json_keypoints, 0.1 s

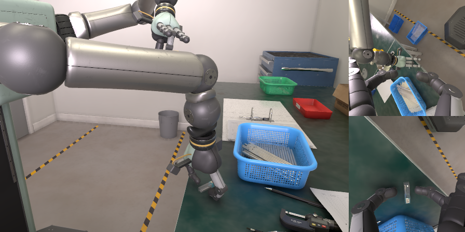R 647 -71 6, 4 23 -97, -75 65 12, 34, tips 0 -28 130, 23 102 129, 0 23 130, -23 98 133. L 513 46 311, 10 -62 -78, -51 64 -58, 35, tips 0 28 129, 23 -103 129, 0 -25 131, -23 -101 131. Camera 675 -624 387, -18 93 -32, 98 19 1
{"right": {"points": [642.3, -99.4, 122.8, 667.3, -88.7, 2.9, 627.1, -54.0, 9.6], "thumb": [0.0, -28.2, 129.7], "index": [23.0, 102.1, 129.4], "middle": [0.0, 23.1, 130.5], "ring": [-23.0, 98.4, 132.8]}, "left": {"points": [500.4, 119.7, 404.6, 498.9, 63.2, 295.2, 527.0, 27.8, 327.0], "thumb": [0.0, 27.7, 129.3], "index": [23.0, -102.9, 129.0], "middle": [0.0, -25.3, 130.7], "ring": [-23.0, -100.6, 131.0]}}

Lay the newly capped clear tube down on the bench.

{"right": {"points": [640.3, -101.8, 139.8, 664.4, -90.3, 20.0, 625.7, -56.9, 26.5], "thumb": [0.0, -25.2, 129.7], "index": [23.0, 101.7, 130.0], "middle": [0.0, 22.6, 130.6], "ring": [-23.0, 102.6, 128.8]}, "left": {"points": [500.2, 119.7, 404.9, 498.8, 63.2, 295.5, 526.8, 28.0, 327.2], "thumb": [0.0, 26.9, 129.5], "index": [23.0, -102.4, 129.4], "middle": [0.0, -25.4, 130.6], "ring": [-23.0, -103.6, 128.0]}}
